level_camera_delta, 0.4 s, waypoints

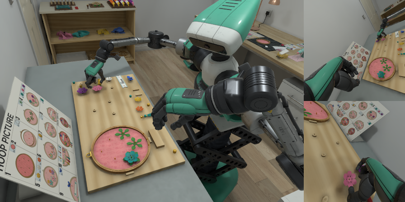R -266 634 928, 0 100 0, -63 0 -78, 35, tips 15 12 111, 15 82 112, 7 44 74, -10 41 65, -21 39 59. L 63 347 365, -23 97 11, 88 26 -40, 12, tips 15 -33 125, 21 -60 125, 4 -60 126, -12 -61 122, -28 -63 109. Base. Camera 1504, 4 61 79, 100 -6 0

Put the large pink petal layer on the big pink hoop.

R502523500500499500501t500500500i500500500m500500500r500500499l500500500 L500500500500500500501t500500500i500500500m500500500r500500500l500500500 B500500500
